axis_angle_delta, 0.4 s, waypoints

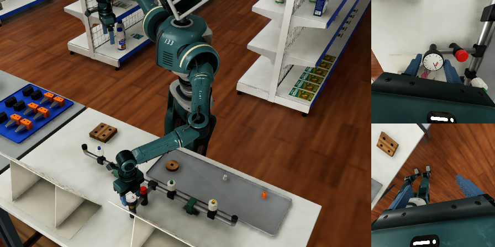R 300 -296 1226, 0 0 -100, 0 -100 0, 110. L 493 513 954, 0 0 -100, -95 -32 0, 55. Base. Camera 721 1441 2127, -34 -68 -65, -90 44 1

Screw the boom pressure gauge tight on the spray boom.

left position: 0.0 0.0 -0.1; rotation: 0.00 0.01 -1.00 1.1; gripper: 3.8
base: 0.0 0.0 0.0
